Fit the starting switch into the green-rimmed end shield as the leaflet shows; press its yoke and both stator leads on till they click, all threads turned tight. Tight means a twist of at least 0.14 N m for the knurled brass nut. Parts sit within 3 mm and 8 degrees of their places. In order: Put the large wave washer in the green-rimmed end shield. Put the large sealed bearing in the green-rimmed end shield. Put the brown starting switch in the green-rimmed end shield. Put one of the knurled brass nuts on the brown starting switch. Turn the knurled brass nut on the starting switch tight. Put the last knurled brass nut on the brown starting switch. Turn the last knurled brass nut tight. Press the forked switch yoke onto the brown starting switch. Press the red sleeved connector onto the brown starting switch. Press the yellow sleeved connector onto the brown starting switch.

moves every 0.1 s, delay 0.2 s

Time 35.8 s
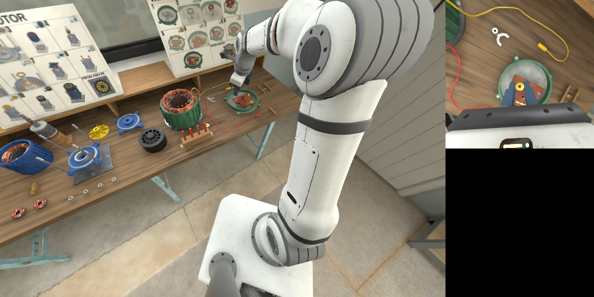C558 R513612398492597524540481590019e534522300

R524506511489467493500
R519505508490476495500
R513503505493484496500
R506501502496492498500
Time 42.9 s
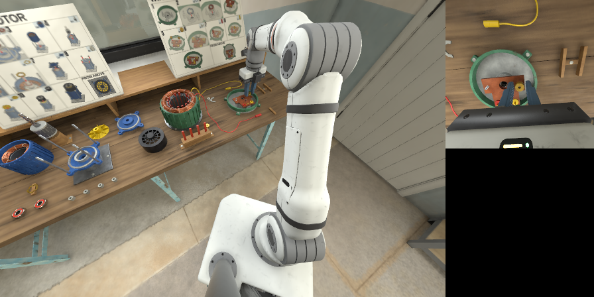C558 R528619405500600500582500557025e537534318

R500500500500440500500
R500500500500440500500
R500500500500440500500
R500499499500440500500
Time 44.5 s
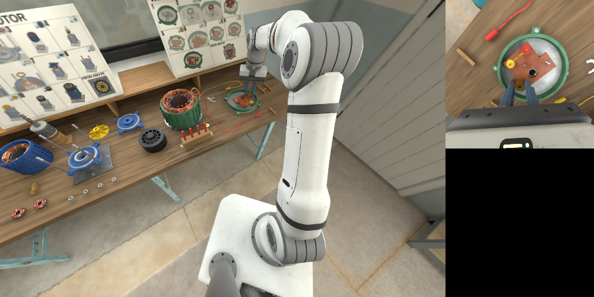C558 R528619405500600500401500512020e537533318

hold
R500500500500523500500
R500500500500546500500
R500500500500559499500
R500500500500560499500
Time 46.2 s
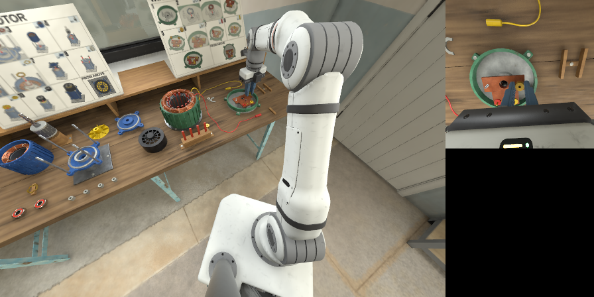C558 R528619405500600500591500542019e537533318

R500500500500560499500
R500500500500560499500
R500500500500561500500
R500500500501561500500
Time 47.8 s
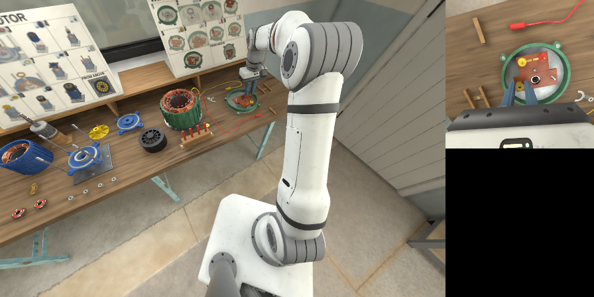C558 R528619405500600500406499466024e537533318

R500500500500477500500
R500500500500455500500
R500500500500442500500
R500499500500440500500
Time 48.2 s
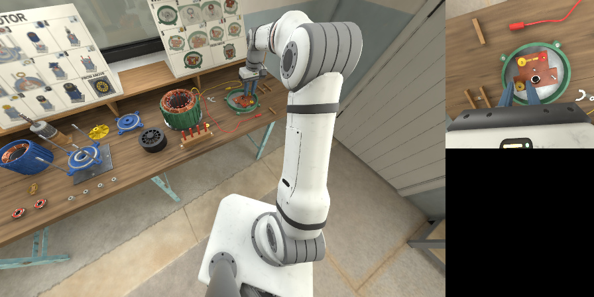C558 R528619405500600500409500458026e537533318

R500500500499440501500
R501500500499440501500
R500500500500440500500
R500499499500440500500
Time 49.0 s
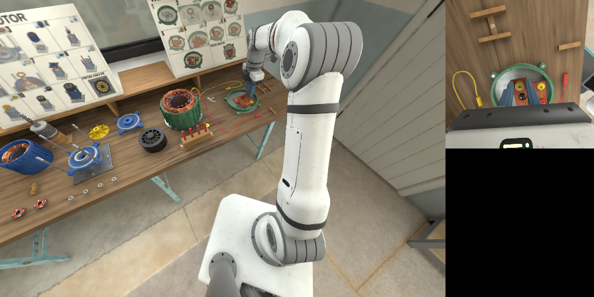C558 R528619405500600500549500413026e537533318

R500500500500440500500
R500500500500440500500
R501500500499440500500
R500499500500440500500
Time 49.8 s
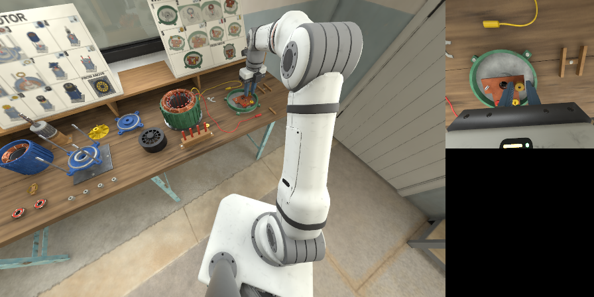C558 R528619405500600500582500557026e537533318

R500500500500440501500
R500499499500440501500
R500499499500440500500
R500500500500440500500
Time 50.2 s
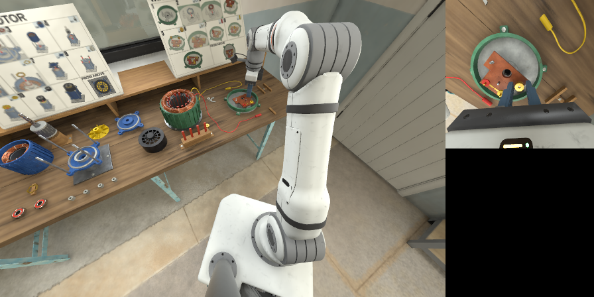C558 R528619405500600500513500599026e537534318

R500500500500440500500
R501500500500440500500
R500499500500440500500
R500499500500444501500
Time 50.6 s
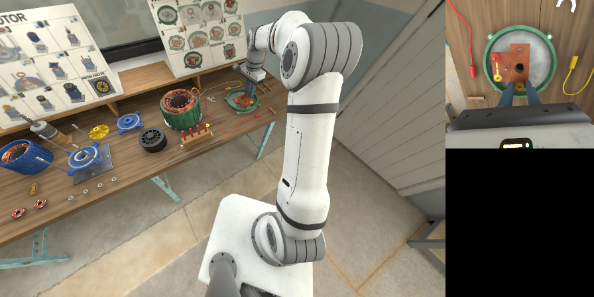C558 R528619405500600500435500576026e537534318

R500500500499463501500
R500500500500484500500
hold
R500499499500500500475
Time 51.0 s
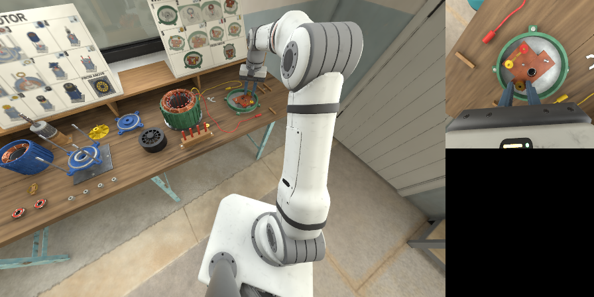C558 R528619405500600500401500514026e537534318

hold
R500500500
hold
hold
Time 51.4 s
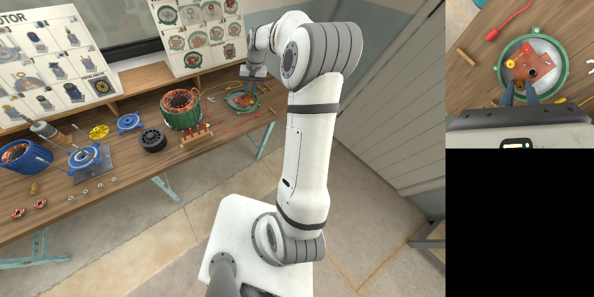C558 R528619405500600499401500511020e537533318

hold
R500500500500523500500
R500500500500547500500
R500500500500560499500
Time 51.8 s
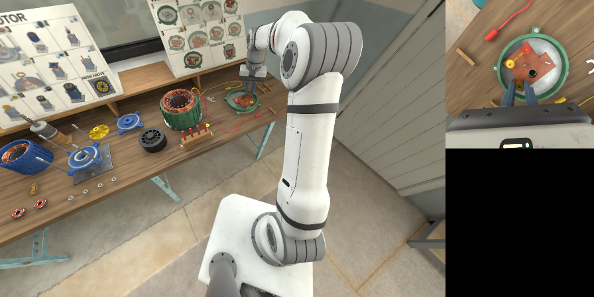C558 R528619405500600499401500513019e537534318

R500500500500560499500
R500500500500560499500
R500500500500560499500
R500500500500560499500
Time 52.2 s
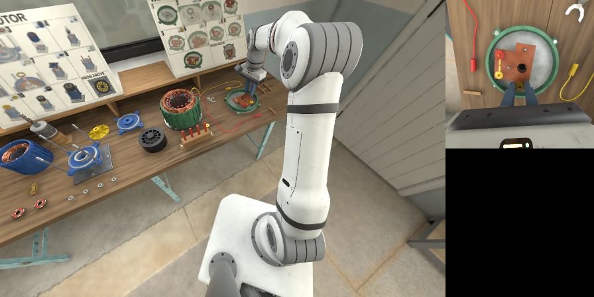C558 R528619405500600499441500581019e537534318

R500500500500560499500
R500500500500560499500
R500500500500560499500
R500500500501560500500
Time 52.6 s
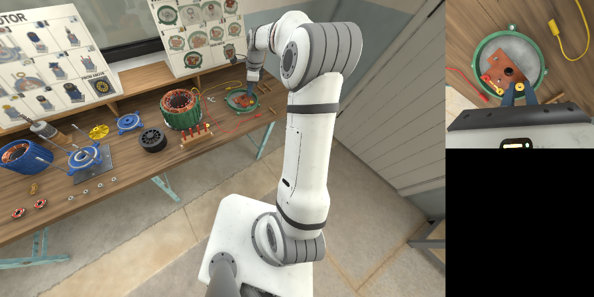C558 R528619405500600499520501598019e537534318

R500500500501560500500
R500500500501560500500
R500500500500561499500
R500500500500561499500
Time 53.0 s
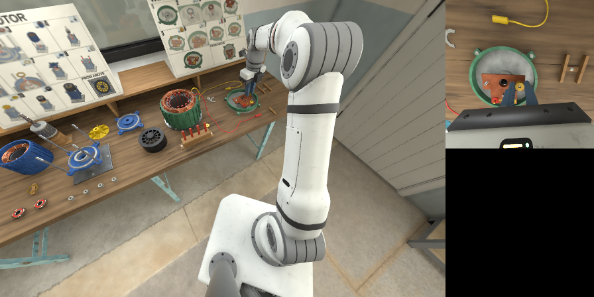C558 R528619405500600500586500551019e537533318

R500500500500560499500
R500500500500560500500
R500500500500560500500
R500500500500560499500
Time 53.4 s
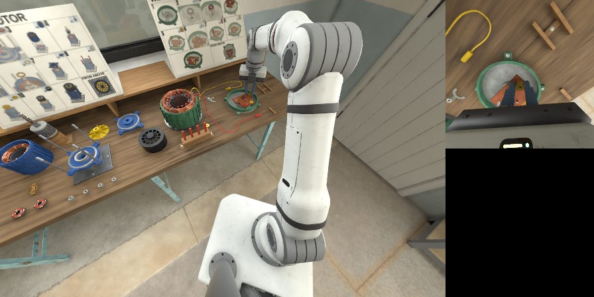C558 R528619405500600500596500471019e537534318

R500500500500560499500
R500500500500560499500
R500500500500560500500
R500500500501561499500
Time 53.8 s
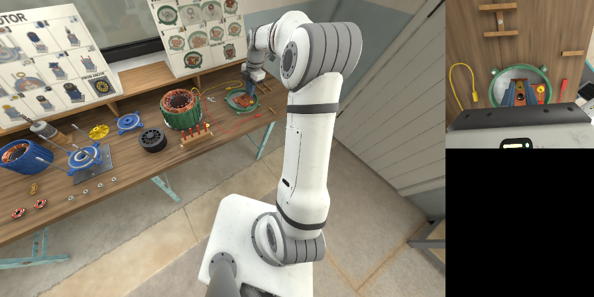C558 R528619405500600499543499410019e537534318

R500500500501561499500
R500500500500560499500
R500500500500560500500
R500500500501560500500
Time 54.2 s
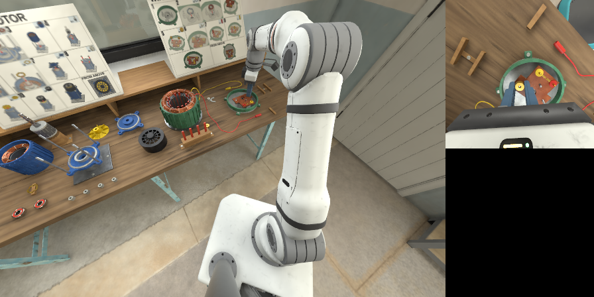C558 R528619405500600499461500408019e537534318

R500500500501556500510
R500500500501537500506
R500500500500516500500
hold
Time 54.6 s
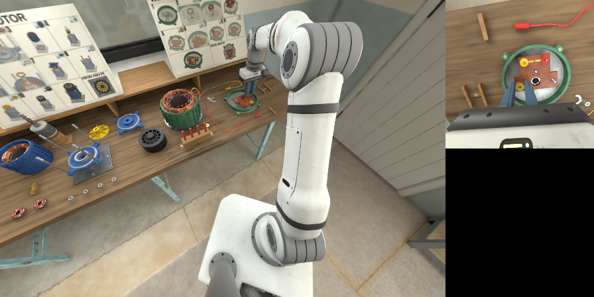C558 R528619405500600500407499462019e537533318

R500500500500496499500
R500500500500476500500
R500500500500455500500
R501500500500443500500
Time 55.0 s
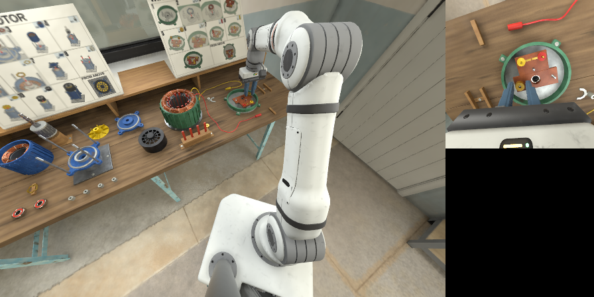C558 R528619405500600500407500464025e537534318

R500499500500440500500
R500499500500440501500
R500500500499440501500
R500500500499440500500
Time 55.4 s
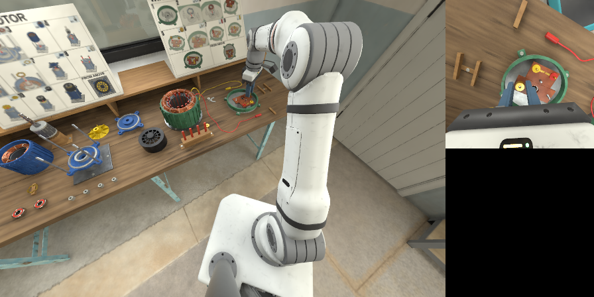C558 R528619405500600500458500409025e537533318

R499500500500440500500
R500499500500440500500
R500499499500440501500
R500500500500440500500
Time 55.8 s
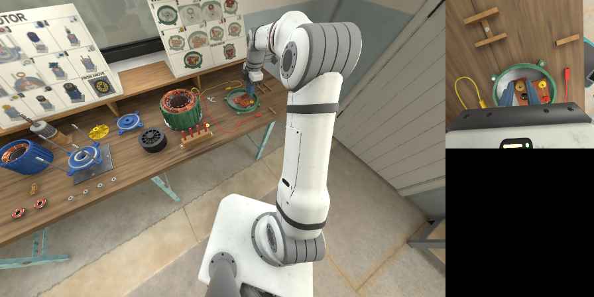C558 R528619405500600500539500408025e537534318

R500500500500440500500
R500500500499440500500
R500500500499440500500
R500500500500440500500
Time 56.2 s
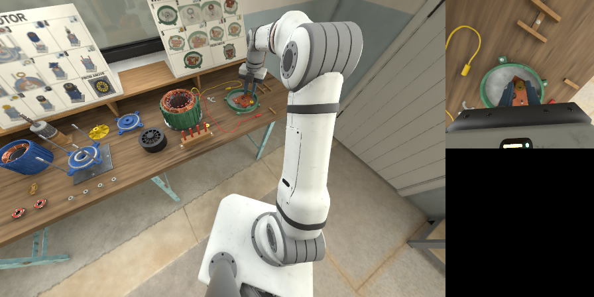C558 R528619405500600500594500467025e537533318

R500500499500439501500
R500500499500439501500
R501500500499440500500
R500499500500440500500
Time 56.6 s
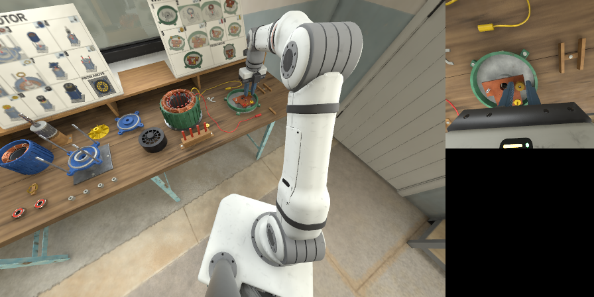C558 R528619405500600500588500548025e537533318

R500500500500440500500
R500500500500440500500
R500500500500440500500
R500499500500440500500
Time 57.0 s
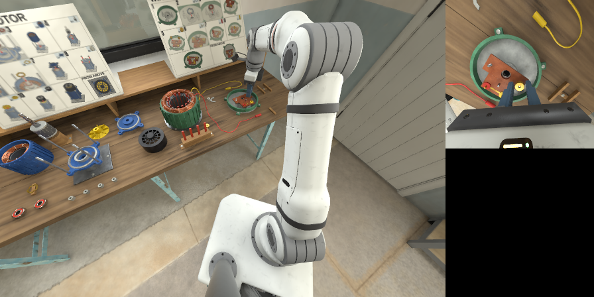C558 R528619405500600500523500597025e537534318

R500499500500440500500
R500500500500440500500
R500500500499440501500
R500500499499440501500
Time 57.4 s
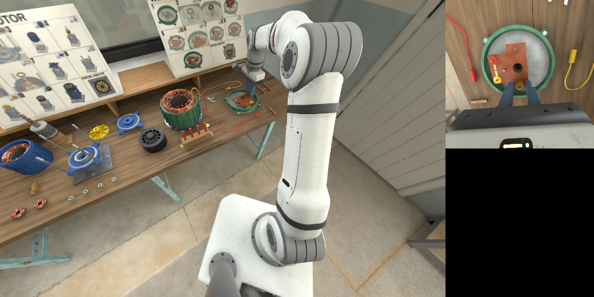C558 R528619405500600500444500583025e537533318

R500500500500444500500
R500500500500463500500
R500499500500484500500
hold
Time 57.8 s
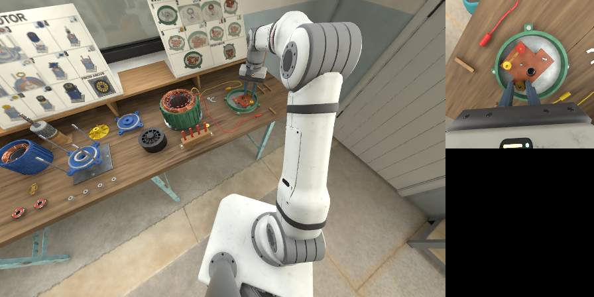C558 R528619405500600500402500518025e537534318

R500499500500500500475
hold
R500500500
hold
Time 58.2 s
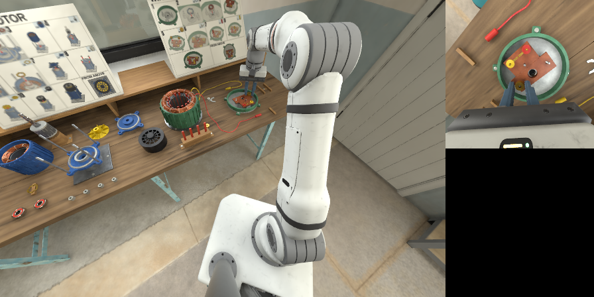C558 R528619405500600499401500512019e537534318

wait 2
R500500500500523500500
R500500500501547500500
R500500500501559500500
R500500500500560499500
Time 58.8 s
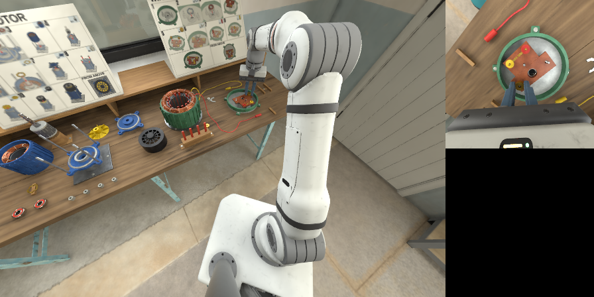C558 R528619405500600499402500521018e537534318

R500500500500560499500
R500500500500560499500
R500500500500560500500
R500500500500560500500
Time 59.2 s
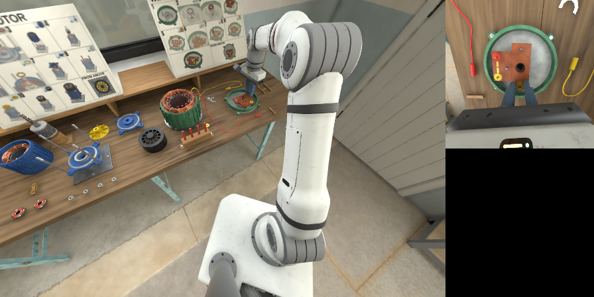C558 R528619405500600500450500586018e537534318

R500500500500560499500
R500500500500560499500
R500500500501561499500
R500500500501561500500
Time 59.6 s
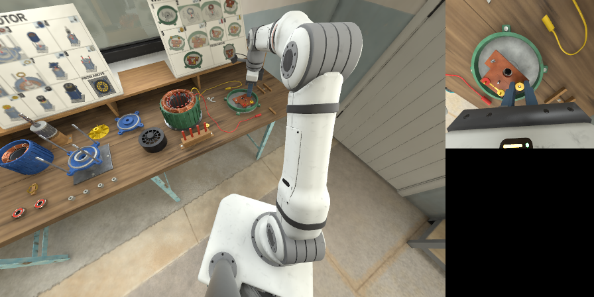C558 R528619405500600499530501595018e537534318

R500500500501560500500
R500500500500560500500
R500500501500560499500
R500500501500560499500
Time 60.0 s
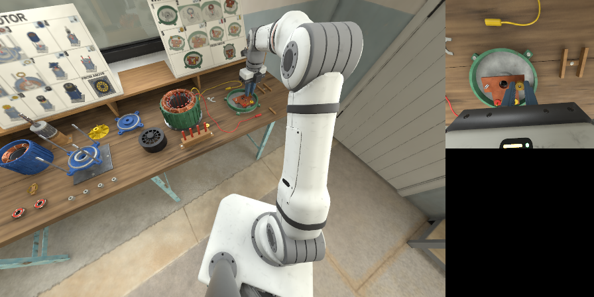C558 R528619405500600500591500542018e537533318

R500500501500560499500
R500500501501560500500
R500500501501560499500
R500500500501560499500
